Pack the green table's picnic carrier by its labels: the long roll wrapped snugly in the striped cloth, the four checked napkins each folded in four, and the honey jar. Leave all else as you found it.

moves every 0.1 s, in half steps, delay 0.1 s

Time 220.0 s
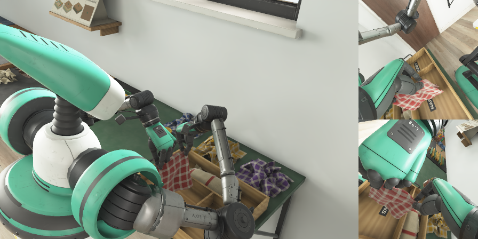C532 R512671474500600500432500574000t515537625i517551625m507545563r490543556l478542551e540661385 L492670453500600500429500570000t515461625i516446626m506455563r490457556l478458551e414661511

R521472480 L521472480501500498500
R523476477 L523476477
R523478477 L523478477
R524482475 L524482475
R525486474 L527486475
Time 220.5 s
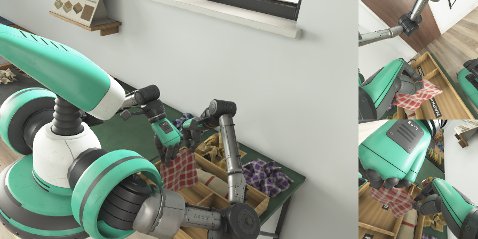C532 R517664469500600500432500574000t515537625i517551625m507545563r490543556l478542551e542658382 L498663448500600500429500570000t515461625i516446626m506455563r490457556l478458551e424658509

R526490472 L528490473
R526494472 L528492473
R529496471498500499500 L526496472
R526500472 L527500470
R528500473 L529502471
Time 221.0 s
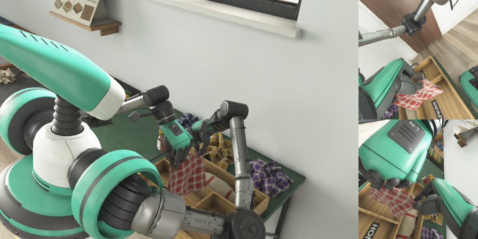C532 R525661462500600500432500574000t515537625i517551625m507545563r490543556l478542551e544657376 L505660441500600500429500570000t515461625i516446626m506455563r490457556l478458551e434656505

R526502472 L528502473
R529502471 L528500473
R529502471 L526502472
R526502472 L526502472
R526502472 L528502473
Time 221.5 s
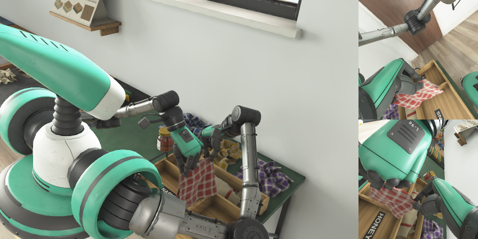C532 R532662455500600500432500574000t515537625i517551625m507545563r490543556l478542551e544656368 L512661433500600500429500570000t515461625i516446626m506455563r490457556l478458551e442654500

R526506472 L528506473
R524512475 L524510475
R517522482 L517522482
R510532490 L510532490
R505538496 L503538495
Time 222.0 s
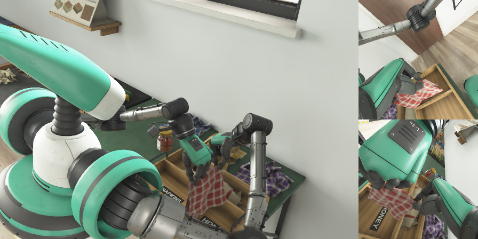C532 R538665448500600500432500574000t515537625i517551625m507545563r490543556l478542551e544656361 L519664427500600501429500570000t515461625i516446626m506455563r490457556l478458551e447654495

R503538499 L501540498
R501538498 L501540498
R500538500 L498536499
R489530509 L490528508
R479518520 L479518520
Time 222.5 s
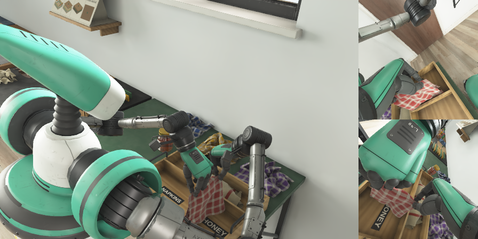C532 R539674447500600500432500574000t515537625i517551625m507545563r490543556l478542551e542659357 L520673426500600500429500570000t515461625i516446626m506455563r490457556l478458551e445659495

R472512527 L472514527
R472510527 L471510529
R472510527 L472510527
R475514526 L473514525
R476516525 L474516524
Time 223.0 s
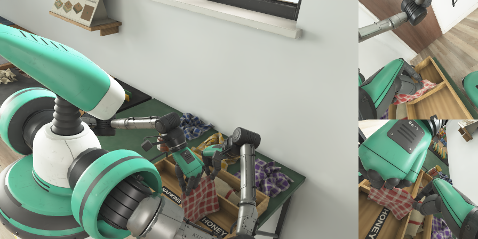C532 R533679454500600499432501574000t515537625i517551625m507545563r490543556l478542551e541662362 L513678433501600500429500570000t515461625i516446626m506455563r490457556l478458551e436662500

R477518523 L474518524
R474520524 L477520523
R474522524 L477522523
R477522523 L477524523
R478524521 L476524520
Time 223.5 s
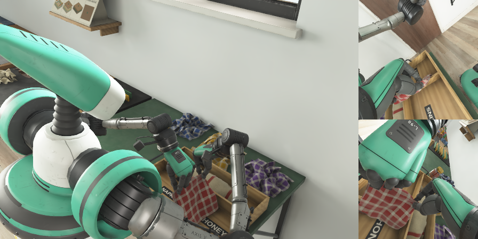C532 R527684459500600499432501574000t515537625i517551625m507545563r490543556l478542551e540665367 L508683438501600500429501570000t515461625i516446626m506455563r490457556l478458551e427665504

R479524520 L478524521
R479526520 L479526520
R479528520 L479528520
R479528520 L480528518
R480530518 L480528518
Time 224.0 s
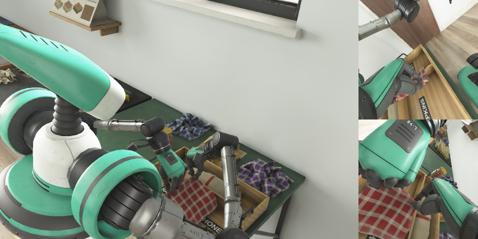C532 R521691466500600499432501574000t515537625i517551625m507545563r490543556l478542551e537669371 L501690444501600500429500570000t515461625i516446626m506455563r490457556l478458551e417667506

R482530516 L482530516
R484532516 L482532516
R485530514 L483532515
R488526511 L488526511
R492518509 L493518507
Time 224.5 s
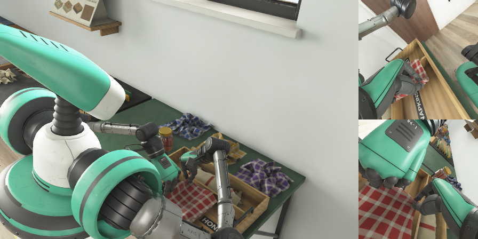C532 R516700470500600500432500574000t515537625i517551625m507545563r490543556l478542551e535672374 L497699449501600500429500570000t515461625i516446626m506455563r490457556l478458551e408669507

R495508504 L497508505
L499502502
hold
hold
hold
R497502505 L495502504
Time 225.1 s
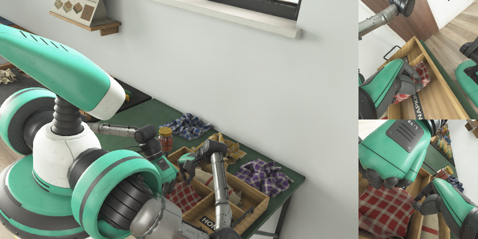C532 R515702471500600500432500574000t515537625i517551625m507545563r490543556l478542551e534673375 L496701450501600500429500570000t515461625i516446626m506455563r490457556l478458551e406670507

R492506509 L490506508e488492507
R485510514 L484510513
R483512518 L482512516
R481514521 L479514520501500503500
R481514521 L479512520
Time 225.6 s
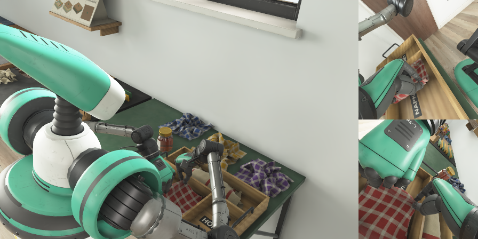C532 R512704475500600500432500574000t515537625i517551625m507545563r490543556l478542551e533674377 L492704453500600500429500570000t515461625i516446626m506455563r490457556l478458551e402668508

R479514520 L479512520
R479512520 L479514520
R480512518 L479514520
R479514520 L480514518
R479514520 L480512518
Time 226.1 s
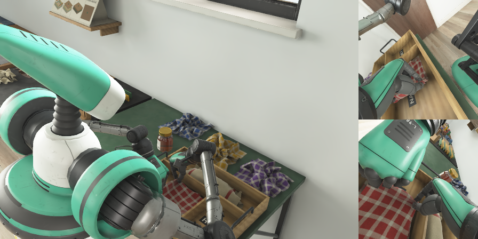C532 R507708480500600500432500574000t515537625i517551625m507545563r490543556l478542551e530676382 L487707459499600500429499570000t515461625i516446626m506455563r490457556l478458551e395667509

R479512520502500501500 L479512520
R480512518 L479512520
R479512520 L479512520
R479510520 L479510520
R479508520 L479510520
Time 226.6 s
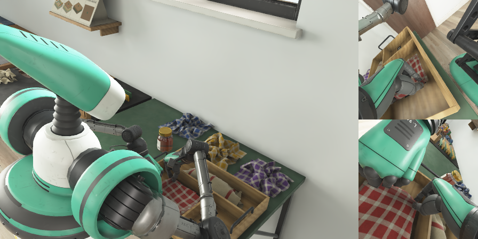C532 R502711485500600500432500574000t515537625i517551625m507545563r490543556l478542551e527677387 L482710463499600500429499570000t515461625i516446626m506455563r490457556l478458551e387665509

R484506516 L483508518
R488504514 L487504513
Rt502518494i503483493
R499502502t501517495i502484494
Rt502518494i503482493
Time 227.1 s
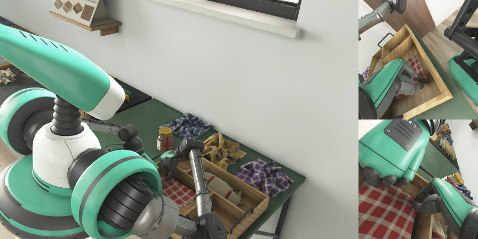C532 R498713488500600500432500574000t515537625i517551625m507545563r490543556l478542551e525678391 L478712467499600500429499570000t515461625i516446626m506455563r490457556l478458551e382663509

R500502500t502520493i503481492
Rt502521492i498482491
Ri501481491
L500502500
hold
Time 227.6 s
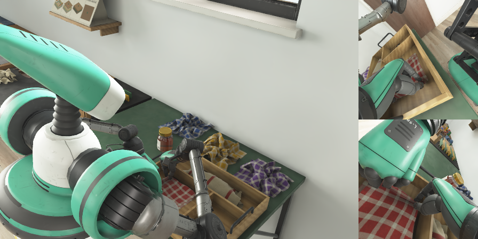C532 R498713488500600500432499574000t512538625i517550625m507545563r490543556l478542551e525678391 L478712467499600500429499570000t515461625i516446626m506455563r490457556l478458551e382663509

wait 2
Rt505518494i503483493m500500501r500500501l500500501 Lt502483494i503518493m500500501r500500501l500500501
R500500500t504507497i500495497m500499505r500500503l500500503 L497498501t501494497i501507497m500501505r500500503l500500503
R498500499t504495499i499512501m500498510r500498508l500499505 Lt500506499i499494499m500499507r500502508l501502506
Rt504492500i498517501m500499508r500498506l501498505 L497498501t500510500i499489499m500501509r500502505l501503507
R499498502498502499500t504491500i498520500m499500506l500499503 L497498501499500497500t501511500i499488499r500501503
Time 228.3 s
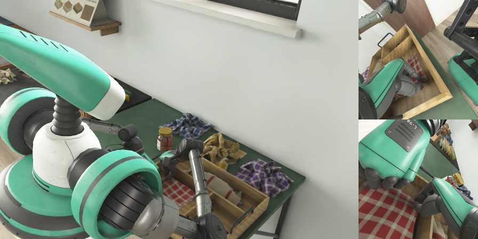C532 R498713488500600501432499574000t512536624i517551625m507544567r490542559l478542553e525678390 L478712467499600500429499570000t515462624i516445626m506456567r490458559l478459553e382663509

R499498502t501494500i499509499r500499504l500500503 L499496502t500507500i499492500m500501504r500500502
R497498501t500498500i500501499m500500502r500500505l500500502 Lr500500502l500500502
Rt499500500r500500505 L499498502m500500501r500500502
Rt499502500i500499500l501498502 Lt500499500i500501500r500500502
Rt500506499i500496499m500500499r500500499l501499501 Lr500500502
